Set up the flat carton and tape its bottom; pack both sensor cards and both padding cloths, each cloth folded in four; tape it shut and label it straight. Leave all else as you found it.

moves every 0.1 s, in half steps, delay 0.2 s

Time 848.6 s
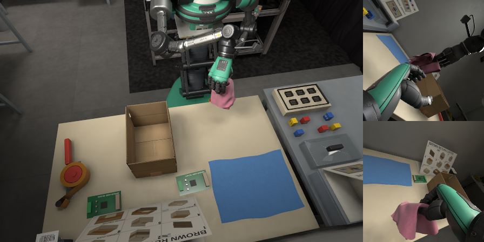C559 R543666386512599498458503409000t514537625i522550626m504553628r487547622l473549609e479656443 L538680423416479451450498586053t515487624i521420625m504419625r487419622l473417609e607704539

L454492498504498498500e547466403
L470502498504496495500e545458409
L486508498502492491500e544452416
L503516497501490490500e542448425
L519520493501486490500e539444433
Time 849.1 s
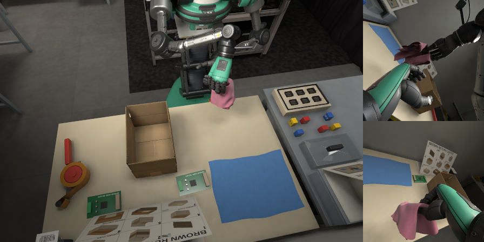C559 R543666386512599498458503409000t514537625i522550626m504553628r487547622l473549609e479656443 L524675421416479450450494586053t515487624i521420625m504419625r487419622l473417609e618698514

L533520489499484489500e537440439
L546518487496482489500e535438448
L556516488494480489500e531438455
L564510487492478491500e529440464
L570506487491478489500e526442470
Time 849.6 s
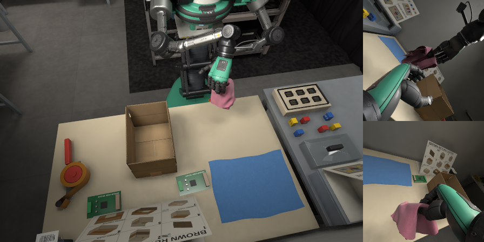C559 R543666386512599498458503409000t514537625i522550626m504553628r487547622l473549609e479656443 L530681418422486439438499579053t515487624i521420625m504419625r487419622l473417609e628683497

L571502485489478491500e524446476
L570496487491480492500e521450481
L567492490490482494500e519454485
L563490494490482494500e515460489
L558490495491484495500e512466492
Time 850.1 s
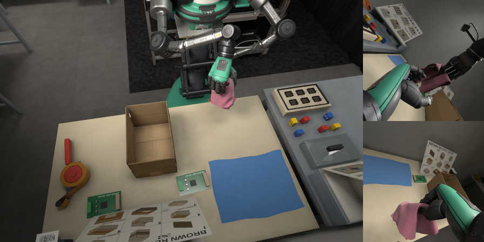C559 R543666386512599498458503409000t514537625i522550626m504553628r487547622l473549609e479656443 L549682414434486426425511565053t515487624i521420625m504419625r487419622l473417609e635668490

L548490497491486498500e511470494
L540492497491490498500e507478495
L528492498494492498500e505482497
L520494499497494497500e504488498
L510496501
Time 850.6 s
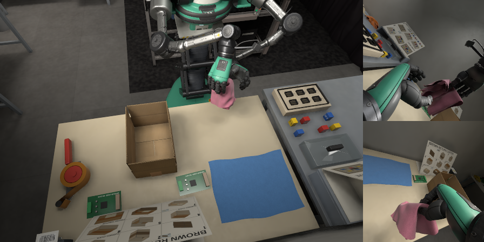C559 R543666386512599498458503409000t514537625i522550626m504553628r487547622l473549609e479656443 L563680412444482419417519553053t515487624i521420625m504419625r487419622l473417609e638659488

hold
L500498500
hold
hold
L495500496t500503500i500497500m500498500r500498500l500497500
L489500491l500498500
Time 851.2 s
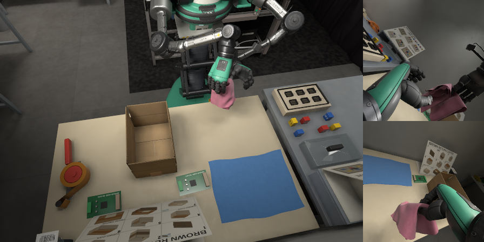C559 R543666386512599498458503409000t514537625i522550626m504553628r487547622l473549609e479656443 L566679412446481418416520551053t515487624i521420625m504419625r487419622l473417609e639658488

L482500484499500502500t500506500i499493500m500494500r500494500l500497500
L479500482t500502500i499498500m500498500r500498500
L477500480t500506500i500494500m500494500r500494500l500496500
L479500479t500502500i500498500m500498500r500498500
L479500479t500508500i500493500m500493500r500493500l500495499
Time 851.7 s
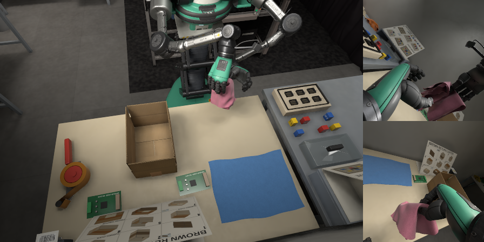C559 R543666386512599498458503409000t514537625i522550626m504553628r487547622l473549609e479656443 L562679409446480418416520551062t515491624i521414626m504415625r487414622l473413609e636659485

L481500479t500508500i500493500m500492500r500492500l500493497e479500479
L481498479
L483496477
L481496476
L483496477
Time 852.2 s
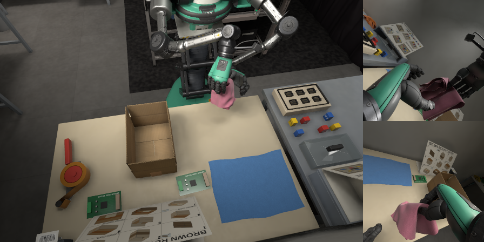C559 R543666386512599498458503409000t514537625i522550626m504553628r487547622l473549609e479656443 L557679403446480418416520551081t515501624i521405626m504405625r487404622l473407608e631660480

L483494477
L484494476
L484492476
L486492477
L487490478
